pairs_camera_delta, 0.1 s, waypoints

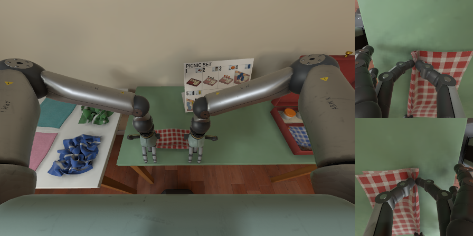R 88 154 683, -1 57 82, -2 82 -57, 0, tips 0 -7 146, 23 78 145, 0 10 148, -23 77 145. L -134 153 683, 0 58 81, 0 -81 58, 0, tips 0 12 145, 23 -77 145, 0 -6 147, -23 -78 145. Base. Head 0 54. Camera 669, 0 -58 -81

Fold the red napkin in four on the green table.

R: position x=+0 y=+4 z=-3 rotation rx=-0.2 ry=-0.2 rz=-0.6 grip=+2 thumb thumb_x=+0 thumb_y=-9 thumb_z=-2 index index_x=+0 index_y=+16 index_z=-9 middle middle_x=+0 middle_y=+4 middle_z=-2 ring ring_x=+0 ring_y=+17 ring_z=-9 | L: position x=+0 y=+4 z=-3 rotation rx=-0.5 ry=-0.1 rz=-0.7 grip=+3 thumb thumb_x=+0 thumb_y=+7 thumb_z=-2 index index_x=+0 index_y=-14 index_z=-8 middle middle_x=+0 middle_y=-8 middle_z=-2 ring ring_x=+0 ring_y=-13 ring_z=-7 | base forward=+0 left=+0 turn_left=+0.0 | head pan=+0.5 tilt=-0.1
